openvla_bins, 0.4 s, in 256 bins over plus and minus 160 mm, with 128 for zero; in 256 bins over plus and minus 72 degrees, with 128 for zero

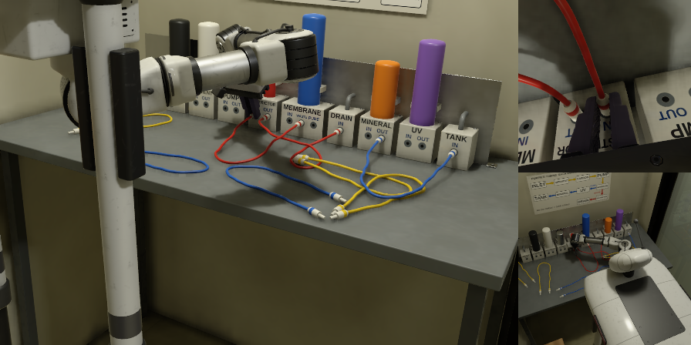R -16 -156 1608, 21 69 69, -86 -20 46, 12. Base. Camera 479, 4 -93 -36

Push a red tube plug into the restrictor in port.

122 131 118 128 128 128 0 129 128 128
